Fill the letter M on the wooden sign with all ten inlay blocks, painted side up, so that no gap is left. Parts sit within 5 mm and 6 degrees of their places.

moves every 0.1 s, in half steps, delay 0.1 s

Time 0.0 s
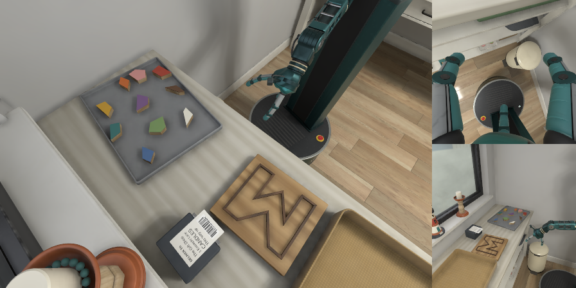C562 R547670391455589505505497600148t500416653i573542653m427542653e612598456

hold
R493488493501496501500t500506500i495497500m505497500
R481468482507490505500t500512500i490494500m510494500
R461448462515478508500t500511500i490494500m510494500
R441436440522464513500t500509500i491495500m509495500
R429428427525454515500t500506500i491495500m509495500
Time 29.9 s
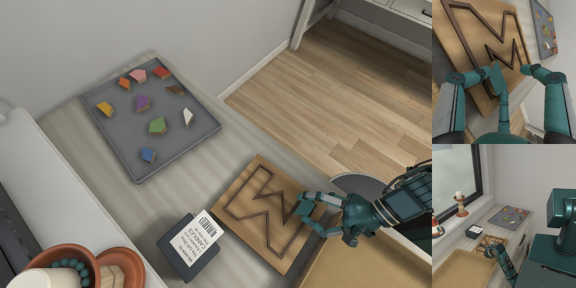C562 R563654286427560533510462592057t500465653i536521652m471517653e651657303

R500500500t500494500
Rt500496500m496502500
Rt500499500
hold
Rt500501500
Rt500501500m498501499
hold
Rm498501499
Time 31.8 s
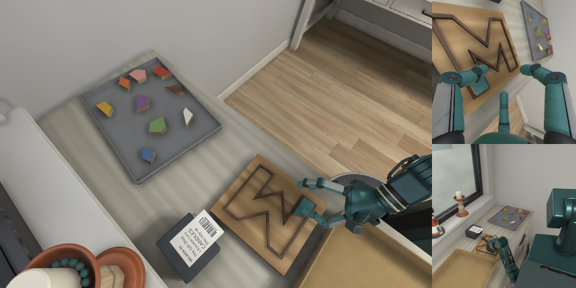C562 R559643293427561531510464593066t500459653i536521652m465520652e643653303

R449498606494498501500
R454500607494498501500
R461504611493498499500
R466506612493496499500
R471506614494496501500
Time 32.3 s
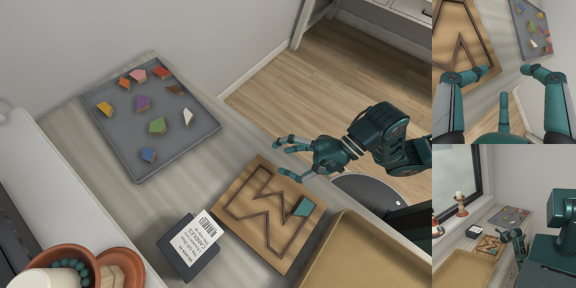C562 R547643321426563526508470595066t500459653i536521652m465520652e636650319

R476508614494498501500
R481508615496498500500
R486508611496498500500
R492508593496500500500
R495506566496500500500
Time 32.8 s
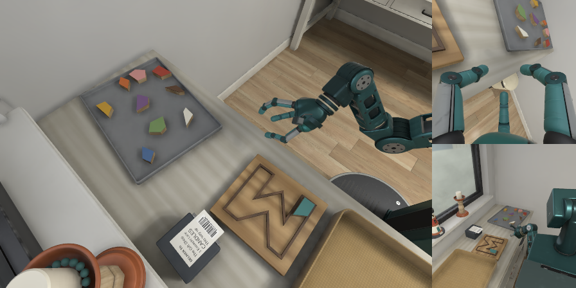C562 R541645350425563520506476597066t500459653i536521652m465520652e633646336

R499502535
hold
hold
hold
hold
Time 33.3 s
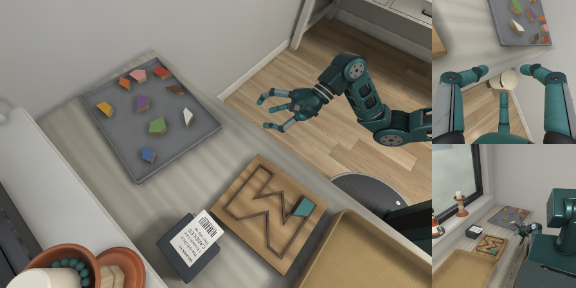C562 R541646357425564519506477597066t500459653i536521652m465520652e633644341

hold
B504500500
B511500500
B521500500
B529500500
B537500501
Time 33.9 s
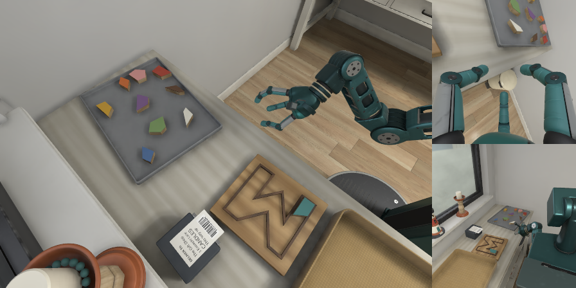C562 R538645359425563520506477597066t500459653i536521652m465520652e630645344

B544500501
B550500501
B555500501
B561500501
B566500501
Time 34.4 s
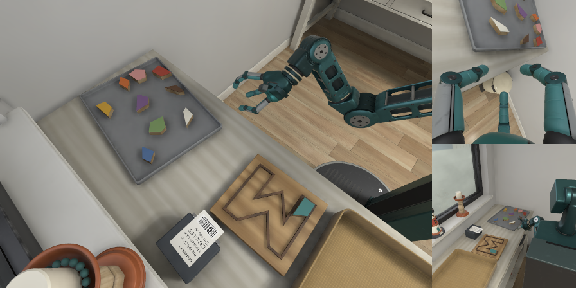C562 R521646375425564519506477597066t500459653i536521652m465520652e613644360

B569500502
B571500502
B573500502
B573500501
B572500501
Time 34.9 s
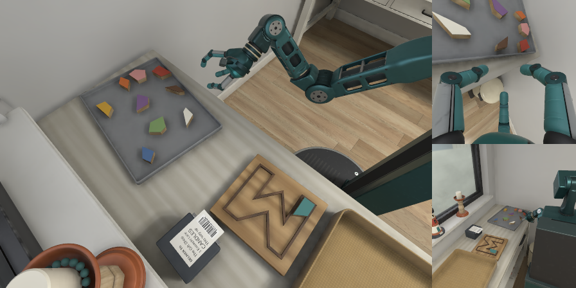C562 R493646400425564519505477597066t500459653i536521652m465520652e586644385

B570500501
B569500501
B564500501
B560500501
B554500501
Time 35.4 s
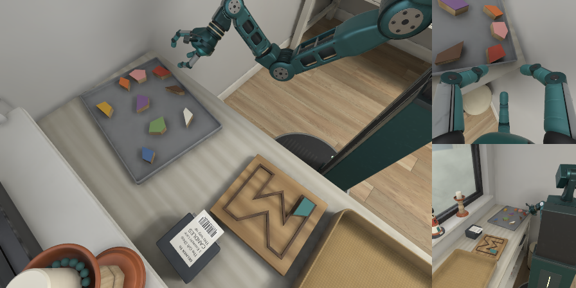C562 R466646424425564519505477597066t500459653i536521652m465520652e558644410

B548500501
B541500501
B535500501
B526500501
B518500500
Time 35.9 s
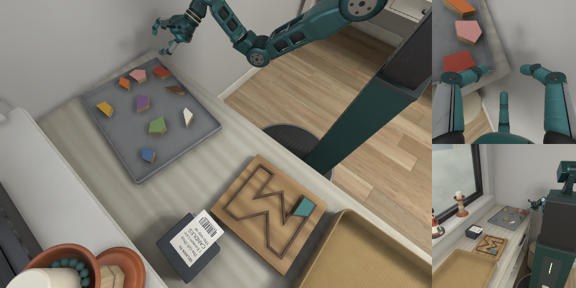C562 R448646440425564518504477597066t500459653i536521652m465520652e540644426

B510500500
B503500503
B500500513
B499500527
R499500498 B500500542
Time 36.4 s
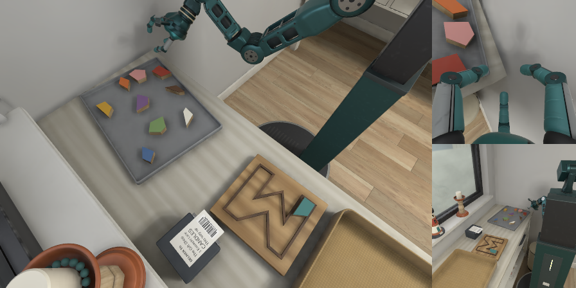C562 R443646441425564517503477597066t500459653i536521652m465520652e536644429

R496502497 B500500553
R498500496 B500500563
B500500570
R501498497 B500500575
B500500576
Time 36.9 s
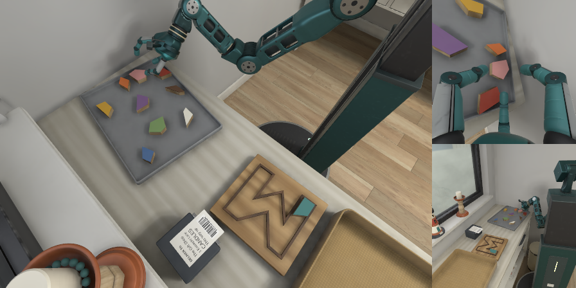C562 R437646408423564502483477596066t500459653i536521652m465520652e531644414

B500500574
B500500569
B500500562
B500500553
R500500502 B500500541
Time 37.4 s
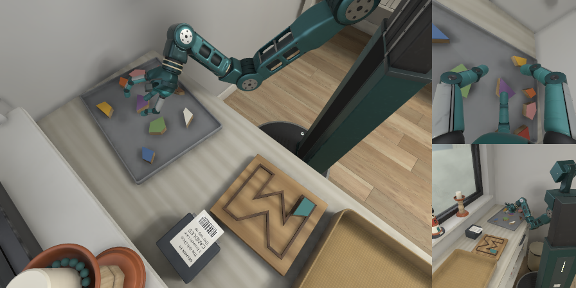C562 R439646364425564482459477588066t500459653i536521652m465520652e528644394

B500500527
R500500504 B500500512
R500500506
R500500504
hold
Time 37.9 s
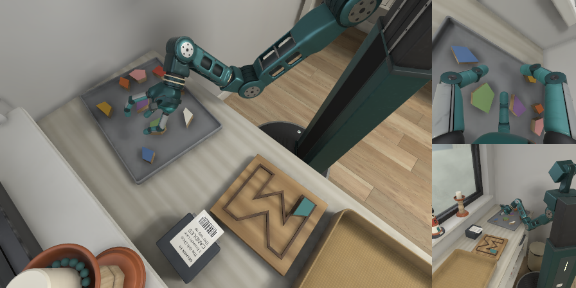C562 R442646350427564476452477584066t500459653i536521652m465520652e528644388

hold
R477502508502510498500t500502500i499499500m501499500
R450506520502524496500t500506500i496498500m504498500
R423508534504538494500
R404510545507548492500t500505500i496498500m504498500
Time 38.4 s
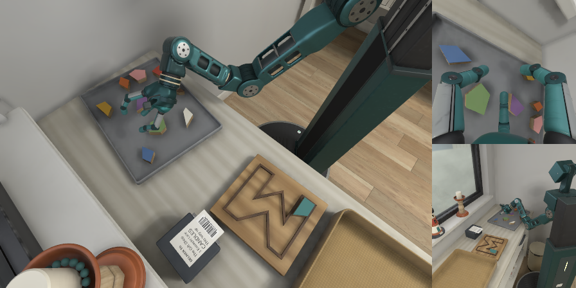C562 R437646352426565482458477588063t500461653i536521652m466520652e526642387

R396508554510554495500i496498500m503498500
R399506563514556499500t500503499
R407500567518554505500t500506498i493496498m507496498
R415498568519552507500t500500499i499499500m501500500
R438504553517540509500t500498501
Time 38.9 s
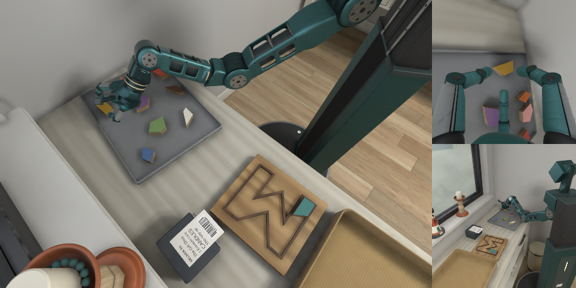C562 R412649368429567524501468595050t500468652i530517652m471517652e514627383

R463514533511524509500
R485514517506510504500
R495506508502504502500
R498500502
R500500500
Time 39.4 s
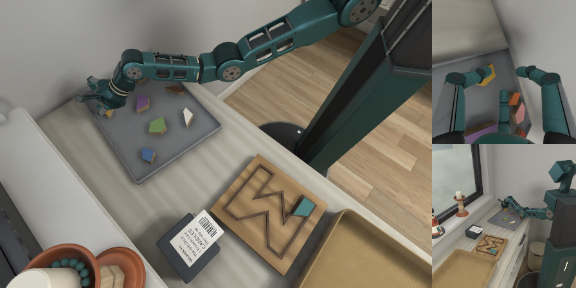C562 R403651377433561544522460589051t500466653i529517652m471517652e509618381

hold
hold
hold
R495508492
R491516485502498500500
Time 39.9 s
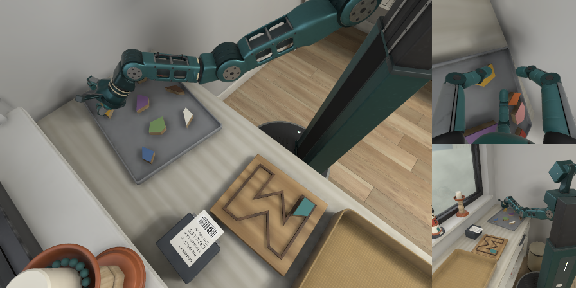C562 R403651377433560544522460589051t500466653i529517652m471517652e509618381

R489522483
R493526489500498500500
R492528497
R494528504
R496522504
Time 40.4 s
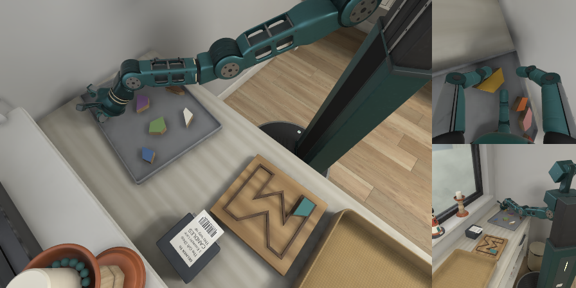C562 R400657374433560543521460589051t500466653i529517652m471517652e507614380

R498514502
R500508500
hold
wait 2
Rt500505500m502499501
hold
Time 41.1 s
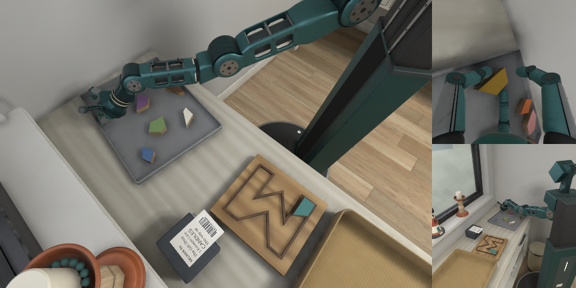C562 R400660375433560543521460589052t500466653i529517652m471517652e507612380

Rt500505500
Rt500504499m503498500
Rt500502500m503498500
Rm504498500
Rm504498499
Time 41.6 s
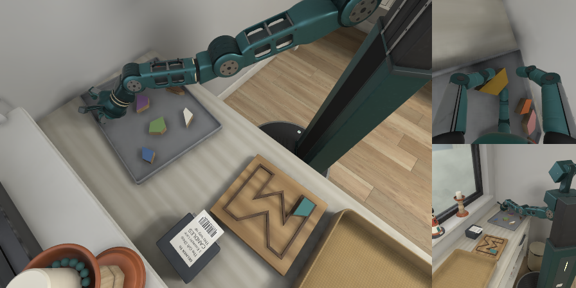C562 R400660375433560543521460589044t500472652i529517652m474515653e507612380

hold
Rm503498499
Rt500501499m504498499
Rt500502499m503498500
hold
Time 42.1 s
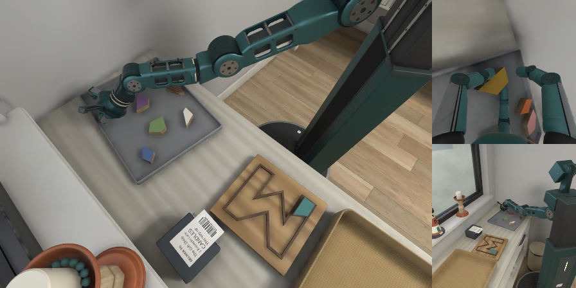C562 R400660375433560543521460589042t500472653i529517652m477513652e507612380

R500498500t500504498
R500492500m503498499
R500482500t500504499
R500470500
R502460496
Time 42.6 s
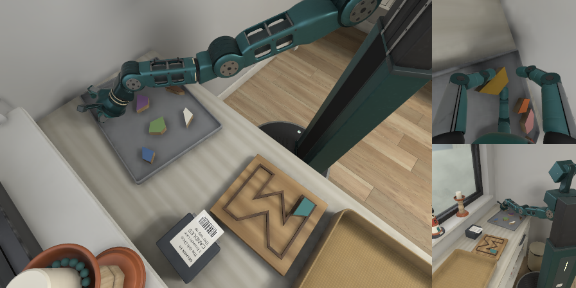C562 R400658374433560543521460589041t500473652i529517652m477513653e507612380

R514460469500494500500
R527466438500486500500
R543474409500480500500
R552478396500476500500
R560482390500474500500
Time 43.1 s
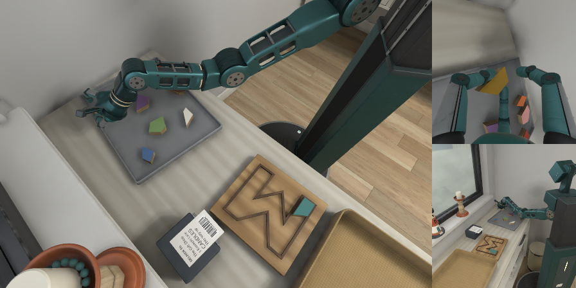C562 R406649360428560535511460591041t500473652i529517652m477513653e511619376

R564482393500476500500
R570484395500476500500
R574484397500474500500
R578486402500474500500
R579486406500474500500
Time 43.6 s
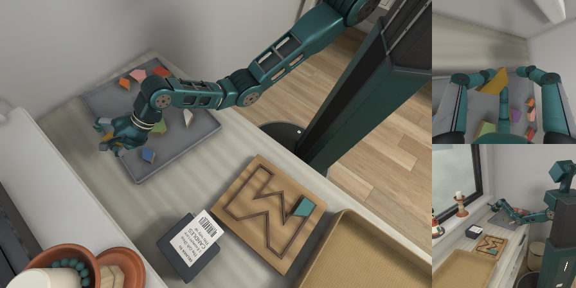C562 R425644331422560517489460591041t500473652i529517652m477513653e521628366

R583486408500472500500
R587486410500472500500
R593486415498474500500
R596486419498474500500
R600486425500472498500
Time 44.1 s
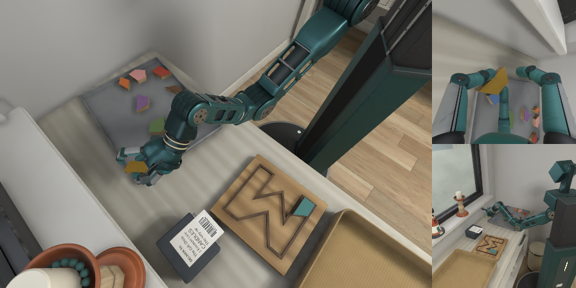C562 R448640307420560497468461586041t500473652i529517652m477513653e531635358

R602486428500472498500
R603488432500472500500
R607490436500470500500
R611490442498470500500
R612488448498470498500
